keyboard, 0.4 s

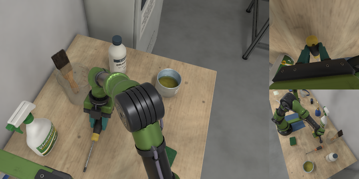R -98 786 339, -7 95 -29, 97 1 -22, 33. Camera 1732, 4 85 53, 100 -4 0

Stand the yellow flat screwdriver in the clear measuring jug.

> a2 r93 w6 i7 q5 j6 x32
